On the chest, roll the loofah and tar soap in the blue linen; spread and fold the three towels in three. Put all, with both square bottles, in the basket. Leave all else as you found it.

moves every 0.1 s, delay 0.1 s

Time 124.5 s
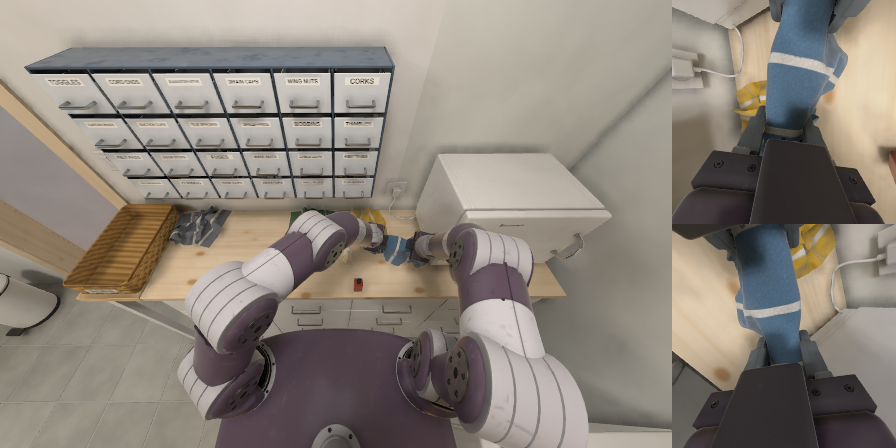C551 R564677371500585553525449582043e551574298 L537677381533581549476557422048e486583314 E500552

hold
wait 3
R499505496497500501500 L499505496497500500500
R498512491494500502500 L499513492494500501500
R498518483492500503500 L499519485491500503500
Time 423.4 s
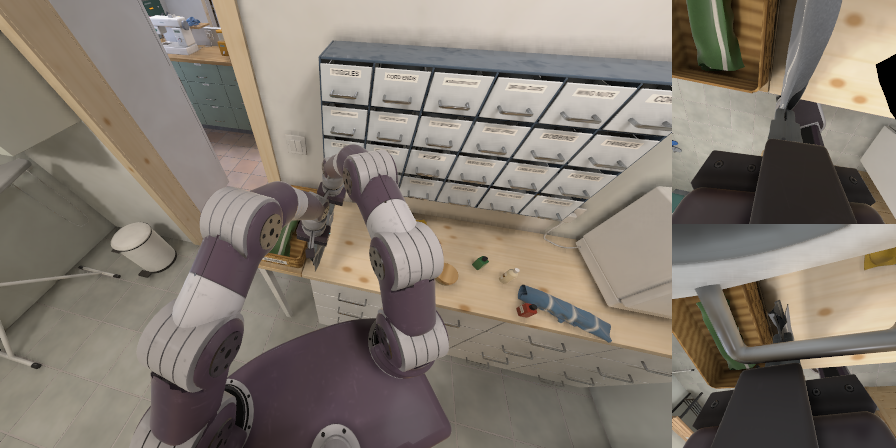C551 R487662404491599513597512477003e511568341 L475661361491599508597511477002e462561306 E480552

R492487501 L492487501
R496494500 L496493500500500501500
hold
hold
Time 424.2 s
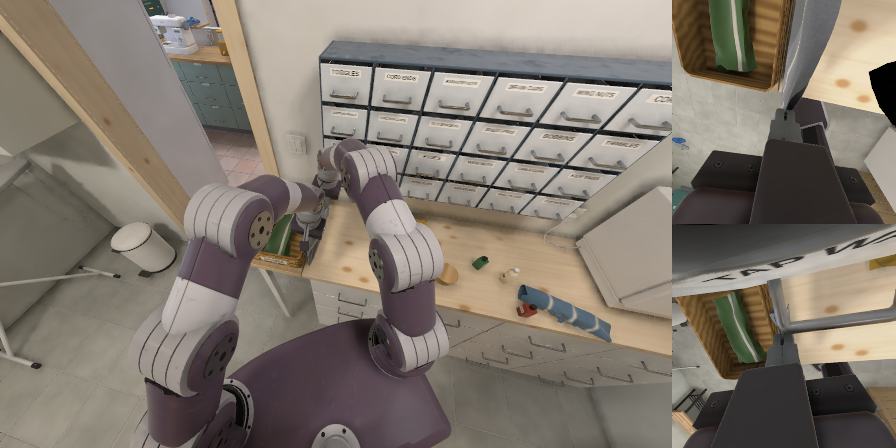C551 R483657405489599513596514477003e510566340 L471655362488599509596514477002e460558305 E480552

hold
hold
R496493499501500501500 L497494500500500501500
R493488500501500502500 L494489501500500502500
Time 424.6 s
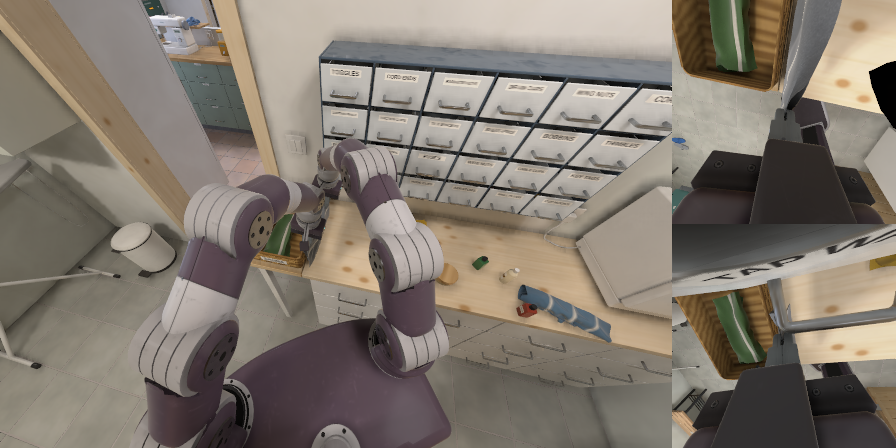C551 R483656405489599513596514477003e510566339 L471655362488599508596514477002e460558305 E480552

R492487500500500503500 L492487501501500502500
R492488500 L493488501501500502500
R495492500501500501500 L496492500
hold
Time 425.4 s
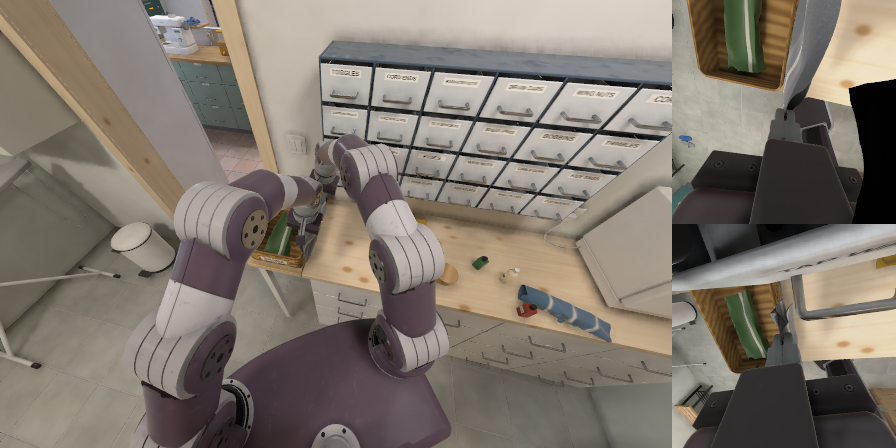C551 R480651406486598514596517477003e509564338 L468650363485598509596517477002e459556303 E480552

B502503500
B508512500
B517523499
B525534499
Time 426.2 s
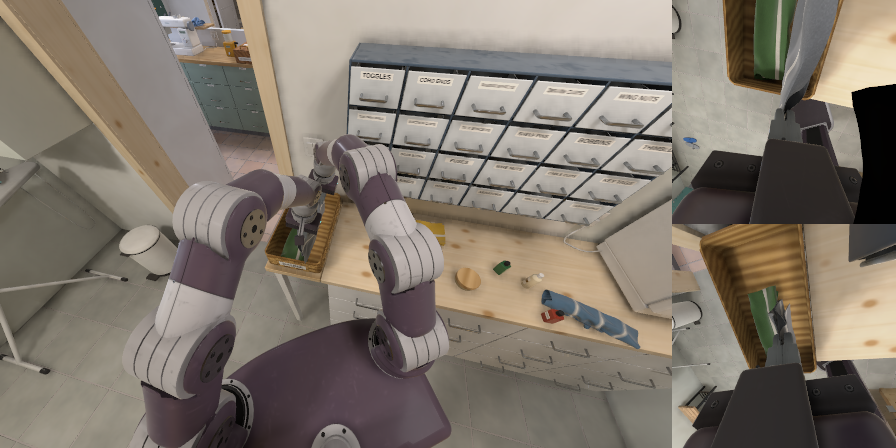C551 R479652406486598514596517477003e507564339 L468650363485598509596516477002e456556304 E480552

B531544499
B526536500
B520527500
R503498498500500501500 B511516500
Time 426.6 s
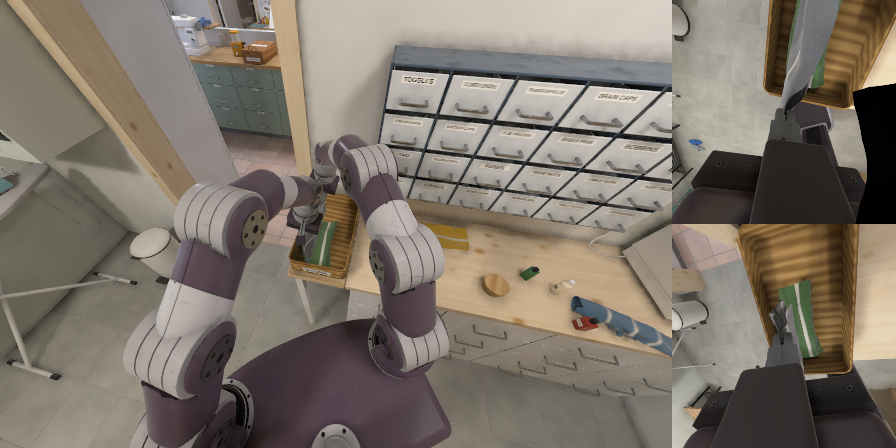C551 R480651405486598514596517477003e510564338 L469650363485599509596516477002e459556303 E480552

R505498498
hold
hold
hold
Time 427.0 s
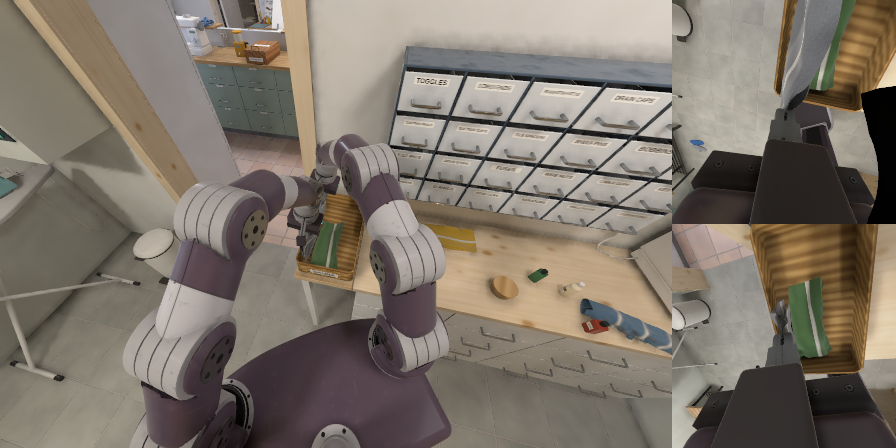C551 R480651405486598514596517477003e510564338 L469650363485598509596517477002e459556303 E480552

hold
hold
hold
hold
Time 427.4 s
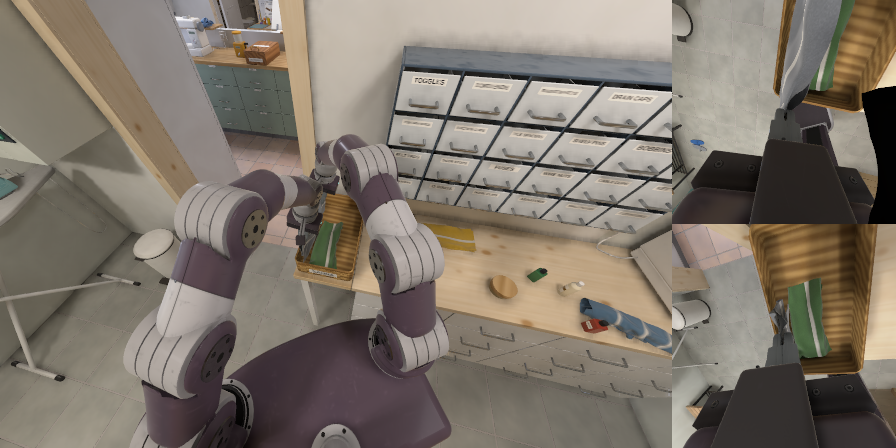C551 R480651405486598514596517477003e510564338 L468650363485598509596517477002e459556303 E480552

hold
hold
hold
hold
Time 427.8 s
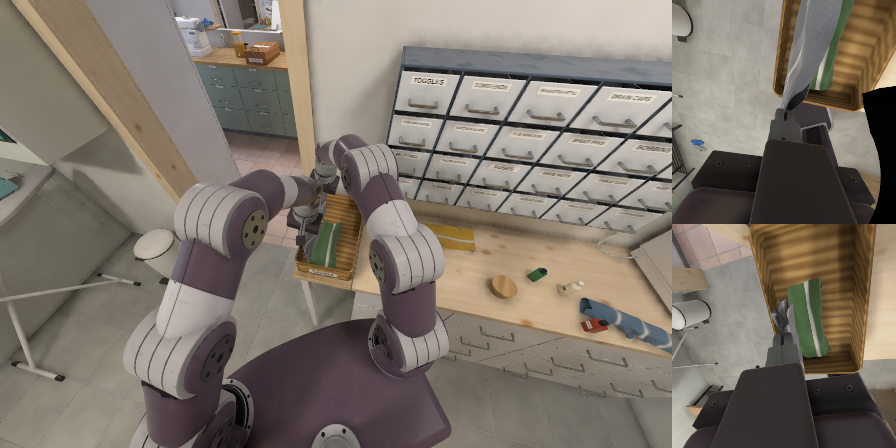C551 R480651406485598514596517477003e510564338 L468650364485598509596517477002e459556304 E480552

hold
hold
hold
hold
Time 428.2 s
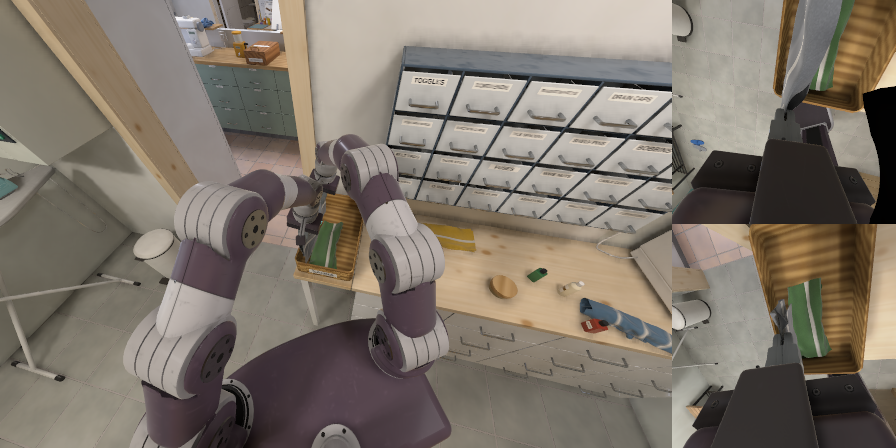C551 R480651406486598514596517477003e510564338 L468650363485598509596517477002e459556303 E480552

hold
hold
hold
R497499503501500502500 L498500502501500502500
R495500508501500505500 L496500507501500505500
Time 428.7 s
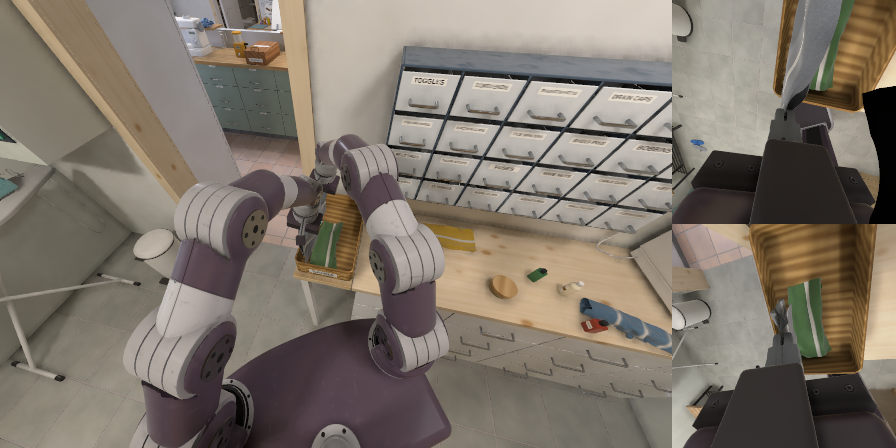C551 R480651406485598514596518477003e510565339 L468650364484598509596517477002e459556304 E480552

R492504514502500508500 L493503512502499508500
R490508517503499510500 L491508516503499510500
R489512515503499510500 L491513514503500510500
R489517511502500509500 L492517510502500509500
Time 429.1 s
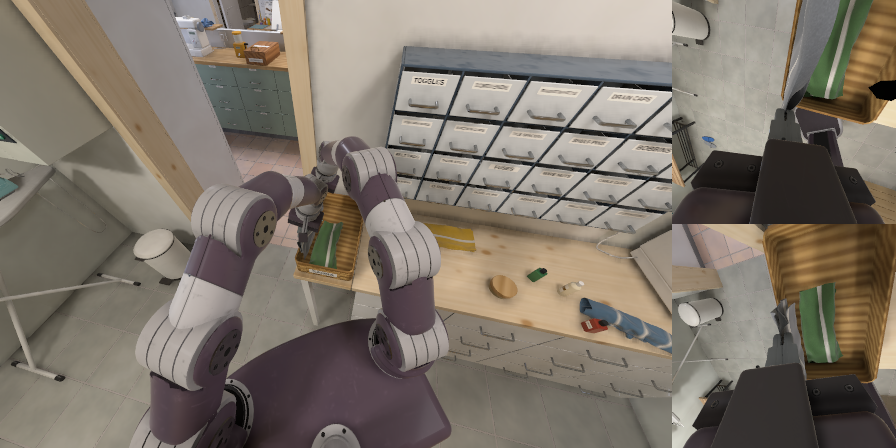C551 R477653411476596516594528478003e511568342 L465652369474596511594527479002e461561307 E480552

R491521506502500506500 L493521506502500506500
R493523503502500504500 L495524503502501504500
R496525501 L498525500
R498525499 L500525498
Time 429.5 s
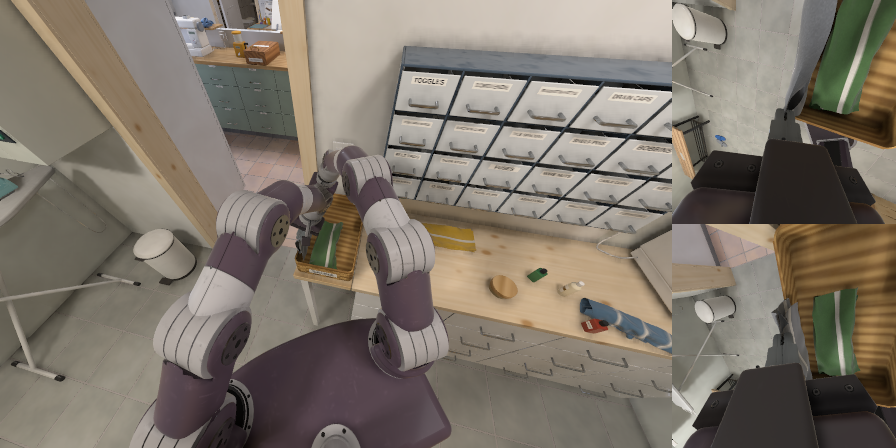C551 R473663415467593518591537479003e510576346 L463661373465593513591537479002e464568312 E480552

R500523498 L502523498
R502522497 L505522497
R507519497 L510520495
R512519496 L515519494
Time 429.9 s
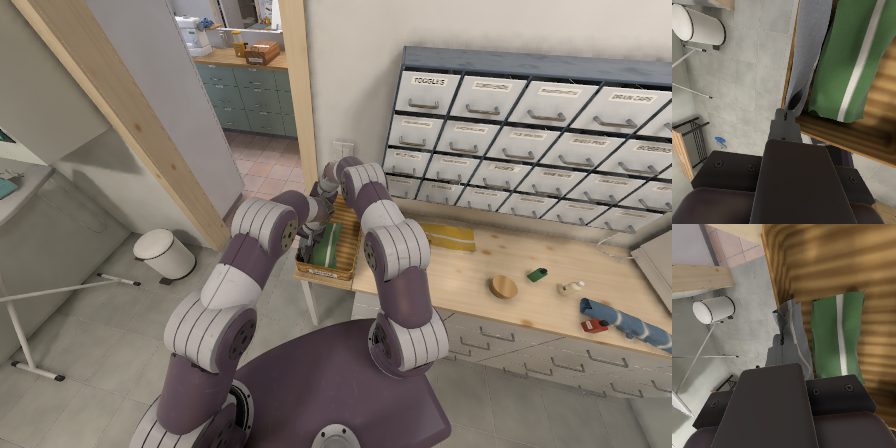C551 R474675415466592518591537479003e511583349 L465673372465593513590538479002e467577315 E480552

R515517495 L516518494
R516517494 L517517495500500499500
R517517494500500498500 L517517495500500497500
R518517494499500496500 L518517495499500496500
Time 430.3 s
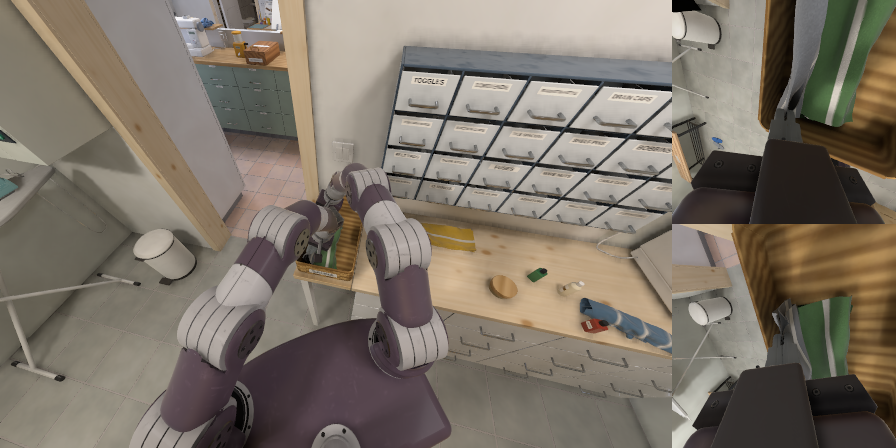C551 R479682414466592518590537479003e513586350 L471681371465593513590537479002e471581316 E480552

R518517494499500495500 L517518494499500495500
R518518494499500494500 L516518495499500494500
R517518494498501493500 L515519495499500493500
R515518495498501492500 L515517495499500492500
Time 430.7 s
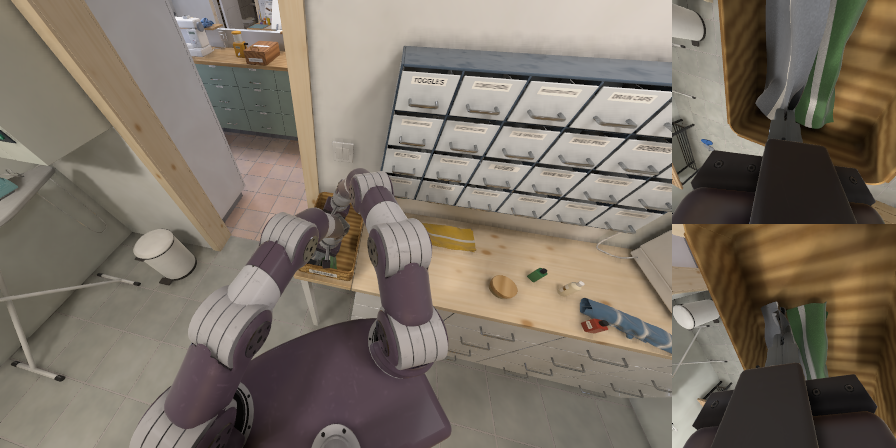C551 R487690412473595517593531479003e515589351 L479689369471595512593531478002e474587317 E480552

R511514496499500493500 L511514496499500493500
R507509497500500496500 L506509497499500495500
R503503497500500498500 L502504498
R501500498
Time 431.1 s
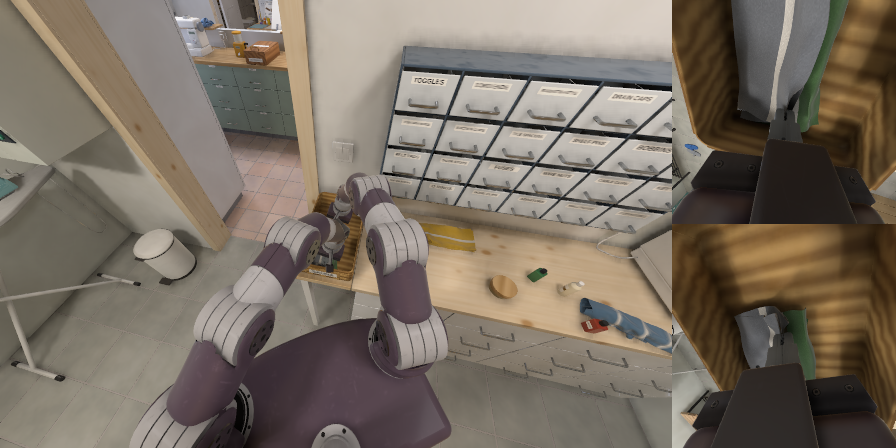C551 R493697411481597515595522478003e515593352 L484696368481598510595521478002e474591318 E480552

hold
hold
R501500498500500499510 L501500498500500499510
R502501498500500498519 L502501498500500498520
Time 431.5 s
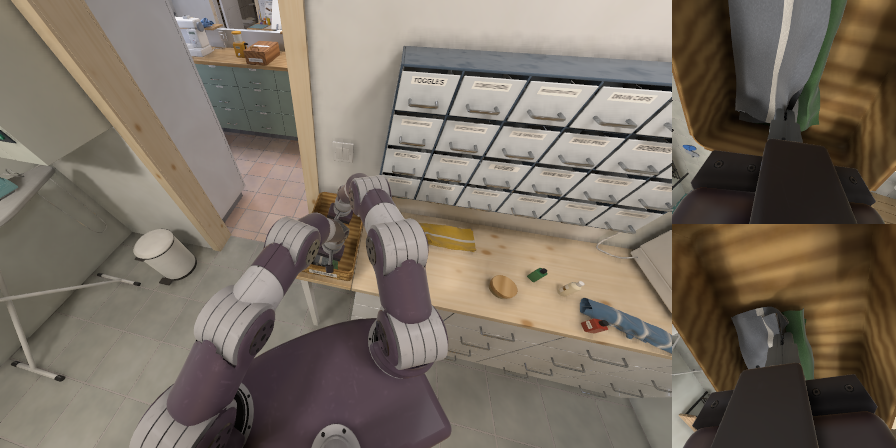C551 R493697411482597515595521478003e515593352 L484696368481598510595521478002e474591318 E480552

R505502497499500497500 L504502497499500497500
R508503496499500497500 L507504497499500497500
R509503496499500497500 L509504497500500497500
R510503497500500497500 L510503496500500497500
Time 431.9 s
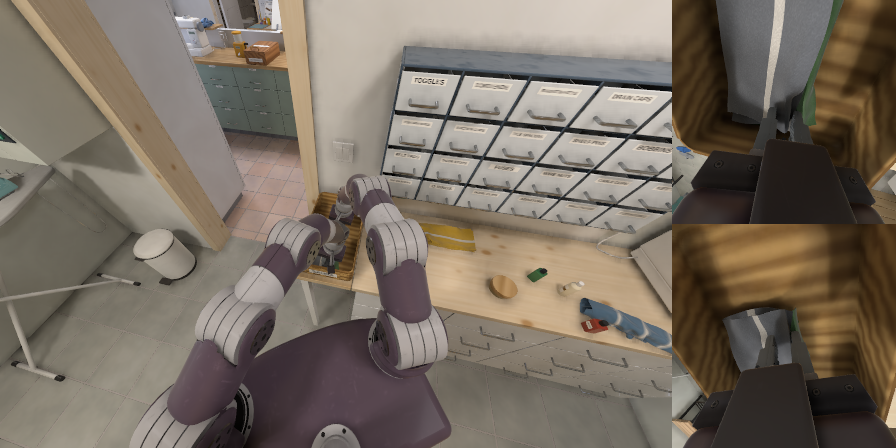C551 R496699410486598514596517477022e515593353 L487698367485598509596517478022e474592318 E480552

R508501497500500498500 L507501496
R505500497500500498500 L504500498500500498500
L502500498
hold
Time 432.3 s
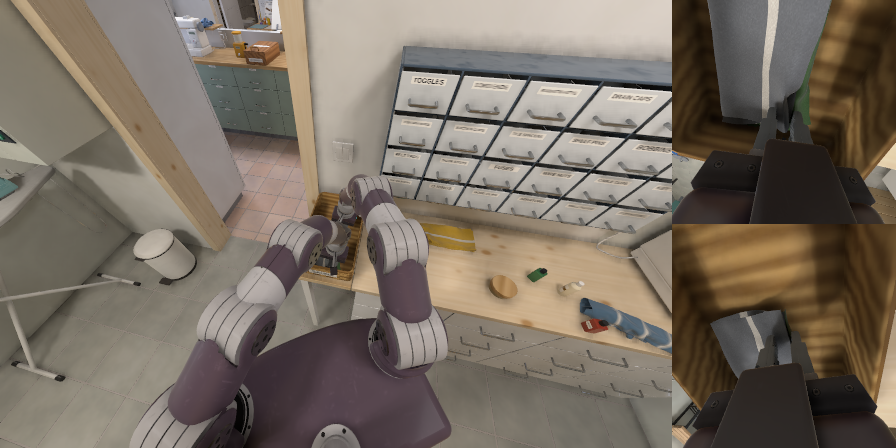C551 R499700409489598513596514477022e516594353 L490699366488599509596514478022e475593318 E480552

hold
hold
R501492499500500499500 L501493499499500499500
R502485498499500497500 L502485499499500497500
R502474496498500495500 L502474498499500495500
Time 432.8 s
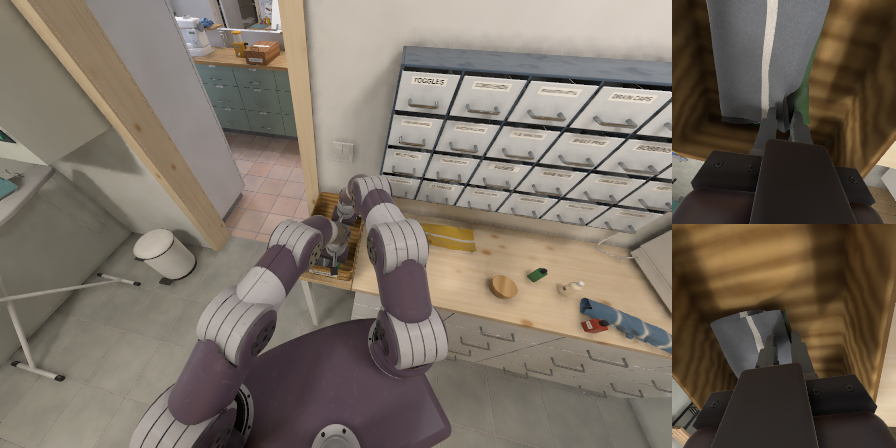C551 R499699409489599513597513478022e516593353 L490698366489599508597513478022e475592317 E480552

R503465495498500493507 L501465496499500493507
R503461492499500492500 L501461494498500493500
R504463488499500493514 L501462493498500494515
R506470486499500496500 L500470493499500496500
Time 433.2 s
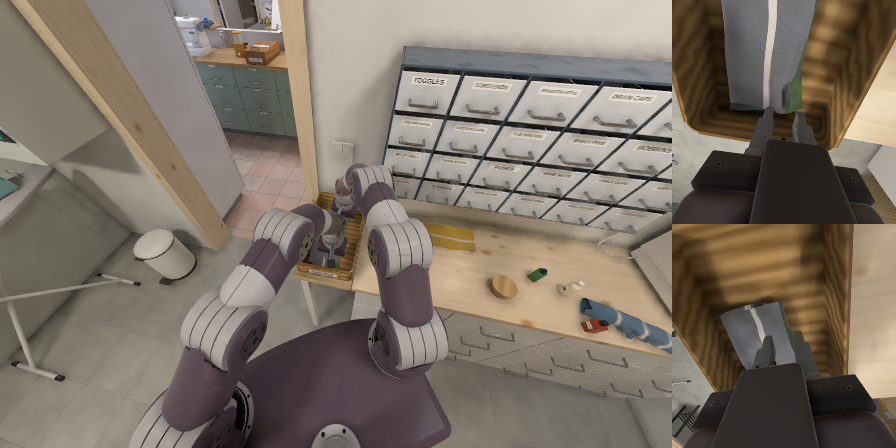C551 R501684407500599512597503477038e514579348 L491682365499600506597503477038e470577314 E480552

R510478486499500498509 L501478493499500498509
R517483484 L504483493
R524486481500500499510 L506486493500500500510
R532488477501500499500 L508488492
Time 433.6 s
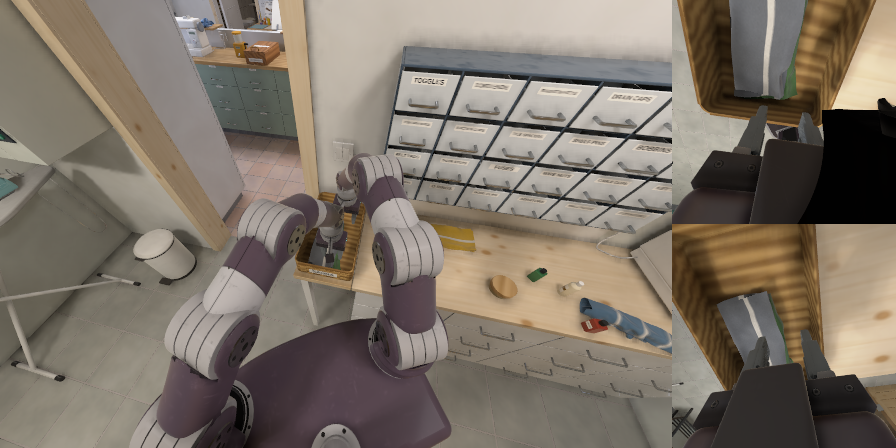C551 R506675402502599511597500477047e516572344 L492674362502600505597500477046e469572312 E480552

R535490475502500499503 L509491490500500500503
R528494480 L507495492
R520497487 L505498495
R510499494 L502499498
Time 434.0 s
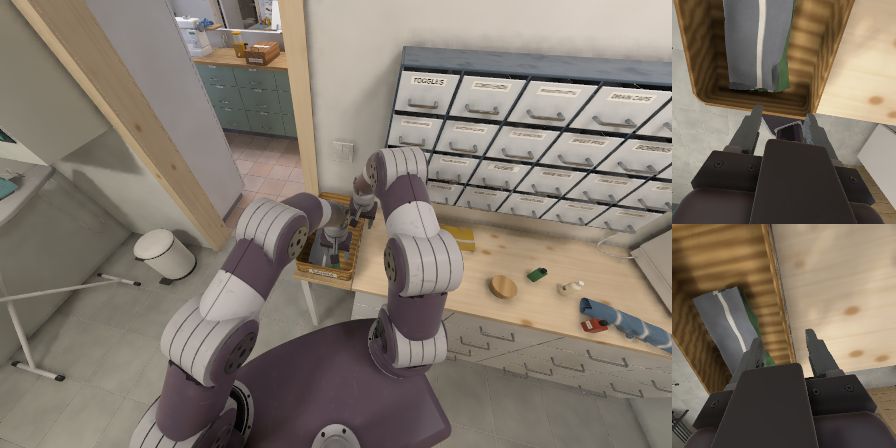C551 R520672393503599514597500478060e524563337 L496670360501600506597500477059e471569309 E480552

hold
hold
R499499498
hold
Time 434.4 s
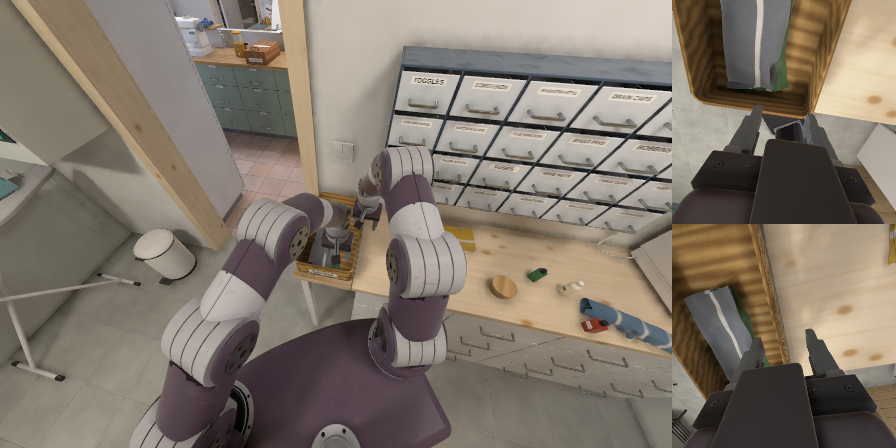C551 R522672392503599513597500477060e525563336 L497671359502600505597500477059e471569309 E480552

R500499498 B496494500
B489484500
B482474500
L505498497500500501500 B476465500
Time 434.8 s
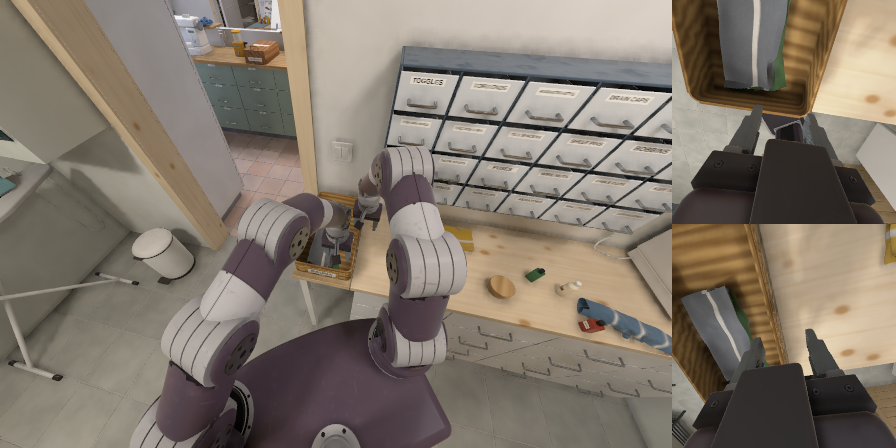C551 R523672391504599513597499477060e529563335 L498671359502600505597499477059e476569307 E480552

L504499498 B471457500
B468452500
B466449500
B465449500
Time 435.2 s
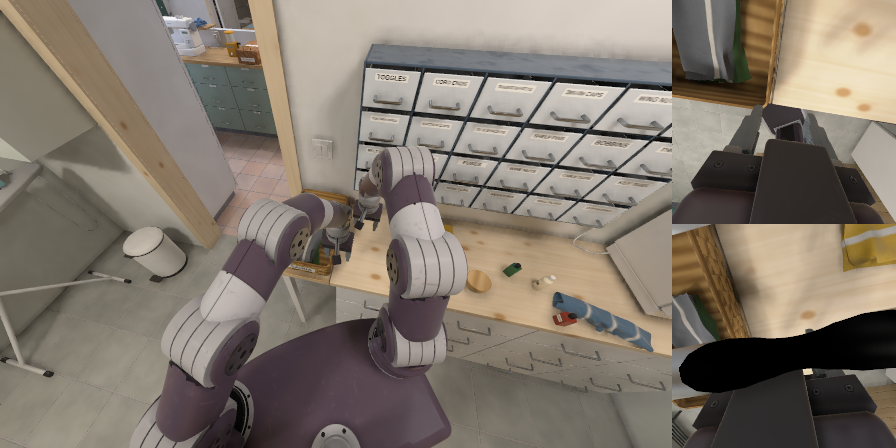C551 R522672392503599513597500477060e528563336 L497670359501600505597500477059e475569308 E480552

L499499499 B467452500
B470456500
B475462500
B481472500
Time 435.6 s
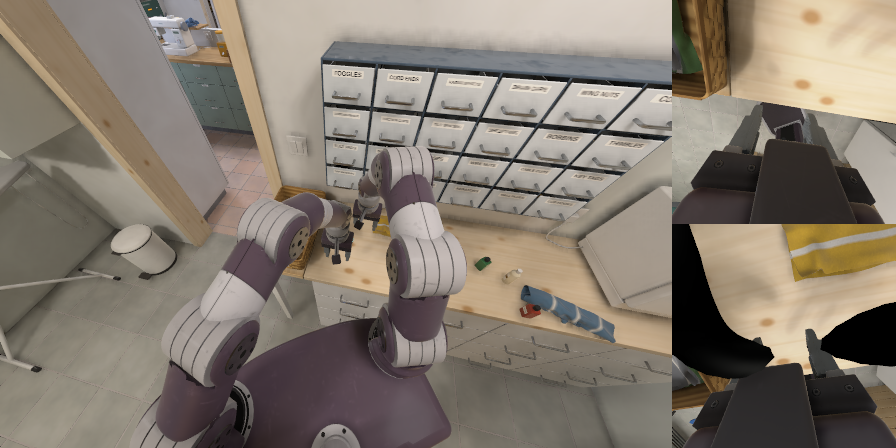C551 R521672392503599513597500477060e525563337 L496670359501600505597500477059e472569309 E480552

B488482500
hold
hold
hold
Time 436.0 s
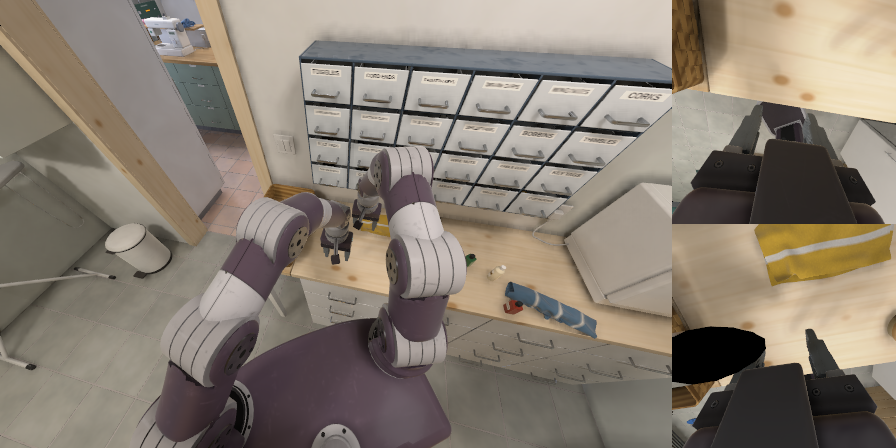C551 R521671392503599513597500477060e523563337 L495670359501600505597500477059e469569309 E480552

hold
hold
hold
hold
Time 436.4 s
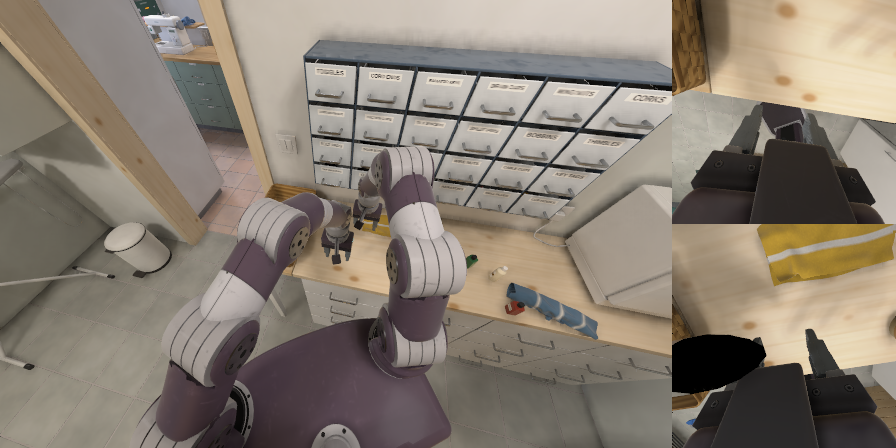C551 R522672392503599513597500477060e525563336 L497670359501600505597500477059e471569309 E480552

hold
hold
hold
R505503498502500500500 L495499499
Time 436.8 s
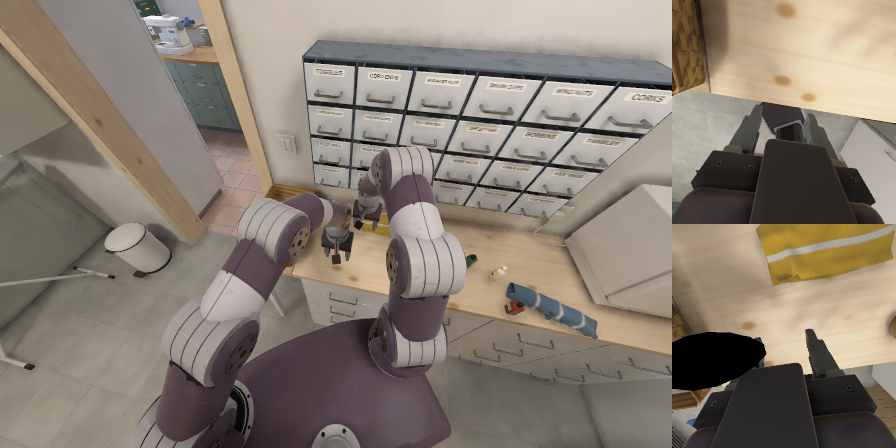C551 R522672392503599513597500477060e525563336 L496670359501600505597500477059e471569309 E480552

R510508498504500499510 L488499499500500500494
R517515500507500498500 L477499499
R523520502509500498517 L469499499500500500493
R525522503510500498500 L466499499500500500496
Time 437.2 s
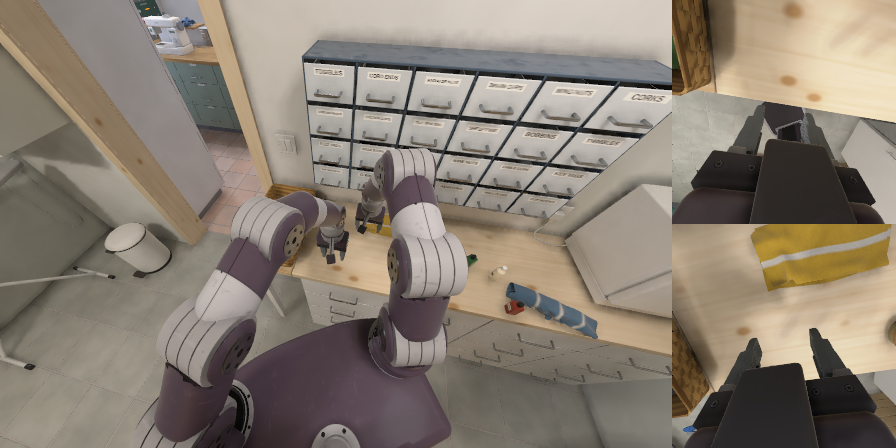C551 R526676392504598519597500477070e526565337 L491670359501600505597500477053e468568309 E480552

R526521505510500497500 L467498499500500500493
R526520509510500497500 L468498498
R526519513511500497500 L468498497500500501497
R526519516511500497500 L469498498
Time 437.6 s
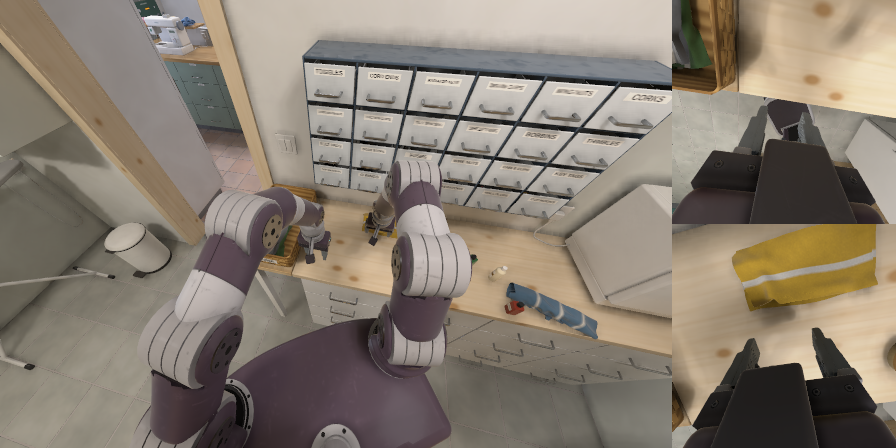C551 R539687396508594534597500477077e534576337 L475670359502600505597499477042e458564309 E480552

R525518518510500497507 L469499497500500500495
R523518520509500498500 L469498497
R521518522509500498500 L468498497
R519518524508500498500 L468498497
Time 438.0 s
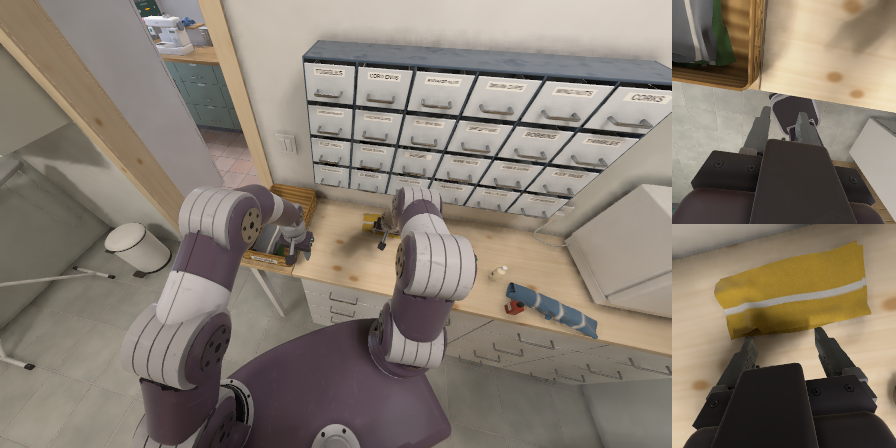C551 R548695403510589545598501478084e537588336 L463670359502600505597499477037e452562309 E480552

R516516524507500498500 L470499496500500501494
R512512519505501498500 L476499497
R507507511504501498500 L484499498
R504503505 L492499498
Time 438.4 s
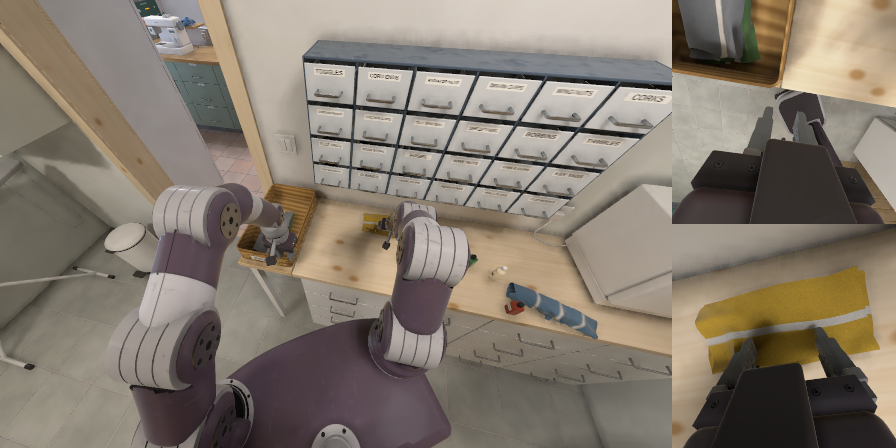C551 R555703413512584553597500477084e540601337 L451670358502600505597500477031e446561309 E480552

hold
hold
hold
hold
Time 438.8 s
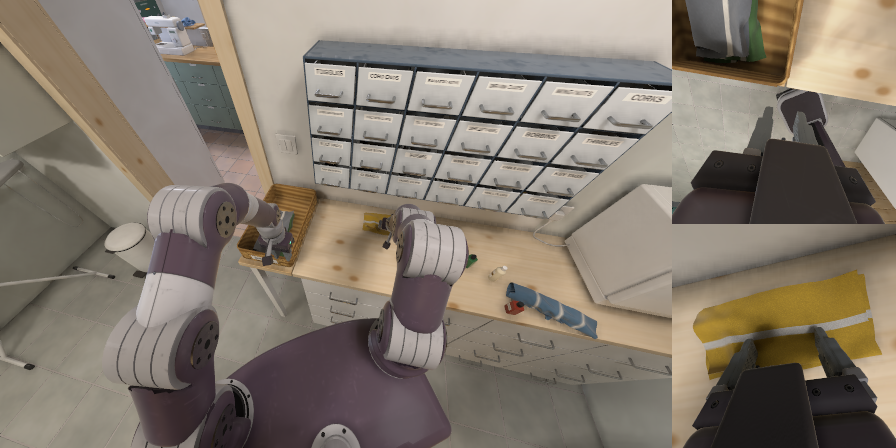C551 R556703415513583555597500477084e541604337 L449670358501600505597500477031e445561309 E480552

hold
hold
R500502499
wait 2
R498502496498501500500
R495502491496502501500
